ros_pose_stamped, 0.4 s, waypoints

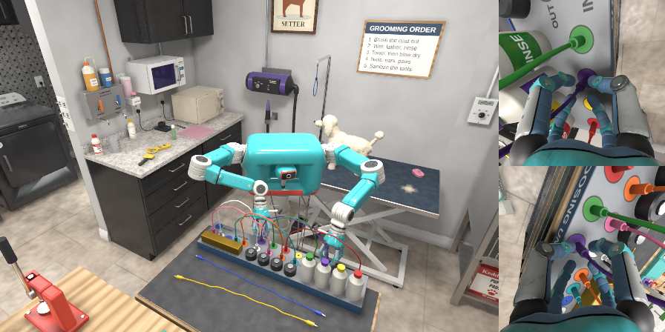R 456 -136 993, 44 2 -90, 67 -68 30, 29, tips 0 -21 124, 21 0 123, 0 21 123, -21 0 124. L 617 136 995, 29 -22 -93, -96 -14 -26, 28, tips 0 20 123, 21 0 123, 0 -21 123, -20 0 123. Base. Camera 1487 -182 1923, -88 0 -48, 0 100 -1
right_pose: {position: {x: 0.4556, y: -0.1358, z: 0.9933}, orientation: {x: 0.892, y: 0.392, z: 0.209, w: 0.079}}
right_gripper: {position: 0.0285}
right_thumb: {thumb_x: 0.0000, thumb_y: -0.0209, thumb_z: 0.1235}
right_index: {index_x: 0.0211, index_y: 0.0000, index_z: 0.1233}
right_middle: {middle_x: 0.0000, middle_y: 0.0211, middle_z: 0.1232}
right_ring: {ring_x: -0.0214, ring_y: 0.0000, ring_z: 0.1237}
left_pose: {position: {x: 0.6175, y: 0.1357, z: 0.9948}, orientation: {x: -0.733, y: 0.656, z: -0.182, w: 0.014}}
left_gripper: {position: 0.0278}
left_thumb: {thumb_x: 0.0000, thumb_y: 0.0203, thumb_z: 0.1226}
left_index: {index_x: 0.0211, index_y: 0.0000, index_z: 0.1231}
left_middle: {middle_x: 0.0000, middle_y: -0.0208, middle_z: 0.1233}
left_ring: {ring_x: -0.0201, ring_y: 0.0000, ring_z: 0.1227}
base: {forward: 0.0000, left: 0.0000, turn_left: 0.000}

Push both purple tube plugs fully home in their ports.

right_pose: {position: {x: 0.4548, y: -0.1348, z: 0.9938}, orientation: {x: 0.892, y: 0.392, z: 0.209, w: 0.079}}
right_gripper: {position: 0.0166}
right_thumb: {thumb_x: 0.0000, thumb_y: -0.0139, thumb_z: 0.1236}
right_index: {index_x: 0.0161, index_y: 0.0000, index_z: 0.1233}
right_middle: {middle_x: 0.0000, middle_y: 0.0161, middle_z: 0.1232}
right_ring: {ring_x: -0.0137, ring_y: 0.0000, ring_z: 0.1238}
left_pose: {position: {x: 0.6179, y: 0.1364, z: 0.9932}, orientation: {x: -0.733, y: 0.656, z: -0.182, w: 0.014}}
left_gripper: {position: 0.0181}
left_thumb: {thumb_x: 0.0000, thumb_y: 0.0163, thumb_z: 0.1236}
left_index: {index_x: 0.0161, index_y: 0.0000, index_z: 0.1231}
left_middle: {middle_x: 0.0000, middle_y: -0.0158, middle_z: 0.1233}
left_ring: {ring_x: -0.0148, ring_y: 0.0000, ring_z: 0.1230}
